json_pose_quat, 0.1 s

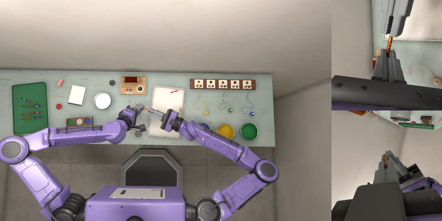R 462 -29 158, 42 89 -17, -88 35 -31, 5. L 481 24 152, 59 -41 -70, -69 19 -70, 6. Base. Camera 341 -89 1169, 13 -1 -99, 2 -100 1
{"right": {"position": [0.462, -0.029, 0.158], "rotation": [0.590, -0.507, 0.573, 0.256], "gripper": 0.005}, "left": {"position": [0.481, 0.024, 0.152], "rotation": [0.140, -0.522, 0.759, -0.364], "gripper": 0.006}, "base": [0.000, 0.000, 0.000]}

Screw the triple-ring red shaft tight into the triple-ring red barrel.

{"right": {"position": [0.461, -0.029, 0.158], "rotation": [0.495, -0.317, 0.694, 0.416], "gripper": 0.000}, "left": {"position": [0.481, 0.024, 0.153], "rotation": [0.138, -0.522, 0.758, -0.366], "gripper": 0.000}}
